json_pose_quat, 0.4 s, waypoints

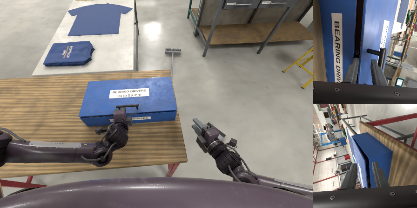R 416 -180 149, 88 35 -33, -34 -3 -94, 30. L 493 161 125, 84 7 -53, 53 4 85, 24. Base. Head 0 56. Camera 126 -1 749, 56 0 -83, 0 -100 0
{"right": {"position": [0.416, -0.180, 0.149], "rotation": [0.495, -0.651, 0.490, -0.301], "gripper": 0.030}, "left": {"position": [0.493, 0.161, 0.125], "rotation": [0.328, 0.592, 0.644, 0.356], "gripper": 0.024}, "base": [0.000, 0.000, 0.000], "head": [-0.001, 0.979]}

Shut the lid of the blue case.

{"left": {"position": [0.488, 0.160, 0.120], "rotation": [0.328, 0.593, 0.644, 0.356]}}
